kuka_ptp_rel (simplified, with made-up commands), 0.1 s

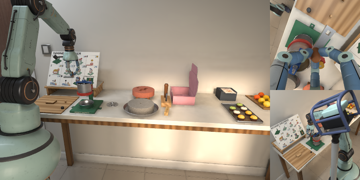R joints -9 10 102 -1 60 0, 442 72 242, 1 1 -100, 99 16 1, 11, tips 0 -13 145, 13 8 146, -10 6 145. Torso joints 281. Base. Camera -555 -659 525, 91 26 -33, 28 -96 0

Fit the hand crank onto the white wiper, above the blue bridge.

PTP_REL {A1 2.81, A2 -0.78, A3 -0.68, A4 0.45, A5 1.42, A6 -3.01}
GRIP(23.9)
